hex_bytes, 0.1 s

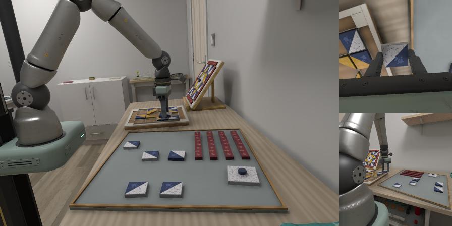R -36 257 925, 0 100 0, -13 0 -99, 51. Base. Camera 337, -2 27 96, 100 7 0

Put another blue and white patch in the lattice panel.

7597127FF7FC8017D88E1800800800
